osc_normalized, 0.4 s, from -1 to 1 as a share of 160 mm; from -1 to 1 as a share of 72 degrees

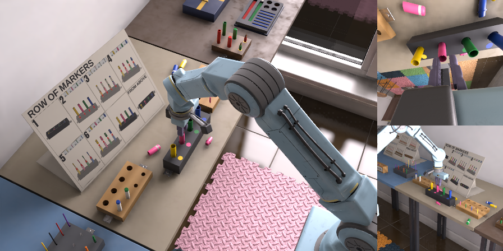R 610 -157 108, 0 1 -100, 1 -100 -1, 17. Base. Camera 220 579 1207, 27 -55 -79, -89 -45 0

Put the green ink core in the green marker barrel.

[0.029, 0.143, 0.100, 0.000, 0.000, 0.000, 0.44, 0.000, 0.000, 0.000]
